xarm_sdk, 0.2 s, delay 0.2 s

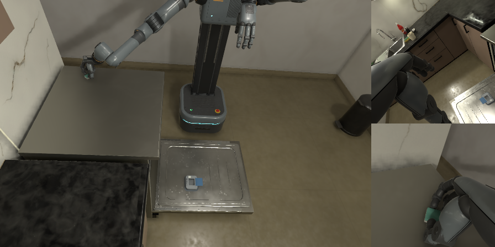R 494 -779 855, 27 -23 -94, -77 -64 -6, 12, tips 18 26 108, 25 63 109, 6 44 75, -13 40 67. L 606 -24 1210, 0 0 -100, -100 0 0, 96, tips 17 13 122, 29 -106 123, 6 -107 125, -18 -107 121. Camera 1538 -321 1720, -64 8 -76, 2 100 9
right.set_servo_cartesian([494.1, -778.5, 855.4, -176.2, -20.3, -51.8])
right.set_gripper_position(103)
right.move_thumb(17.6, 25.6, 108.2)
right.move_index(25.5, 63.5, 109.2)
right.move_middle(5.6, 43.8, 75.1)
right.move_ring(-13.1, 40.2, 66.6)
left.set_servo_cartesian([606.2, -23.7, 1209.5, 180.0, 0.0, -90.0])
left.set_gripper_position(850)
left.move_thumb(16.8, 12.6, 122.0)
left.move_index(29.1, -106.0, 123.5)
left.move_middle(5.6, -106.9, 124.6)
left.move_ring(-18.0, -107.0, 121.0)

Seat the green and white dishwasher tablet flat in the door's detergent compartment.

right.set_gripper_position(0)
right.move_thumb(18.0, 29.6, 106.2)
right.move_index(25.3, 58.0, 106.9)
right.move_middle(5.6, 43.8, 73.1)
right.move_ring(-13.1, 40.2, 64.6)
left.set_servo_cartesian([606.0, -23.7, 1209.7, 180.0, 0.0, -90.0])
